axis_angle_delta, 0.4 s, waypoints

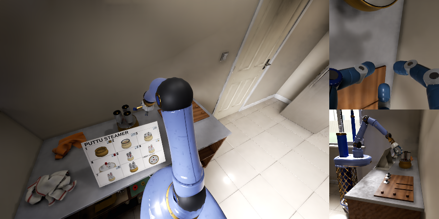R 627 -24 224, 57 -2 -82, 73 -44 52, 30, tips 0 -23 147, 20 11 147, -20 11 147. Base. Camera 15 116 785, 66 -31 -68, -42 -91 0

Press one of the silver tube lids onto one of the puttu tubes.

position: -4.9 -11.6 -6.4; rotation: 0.33 0.07 -0.94 27.6; gripper: 3.1; index: 0.0 0.0 0.0; middle: 0.0 0.0 0.0
base: 0.0 0.0 0.0
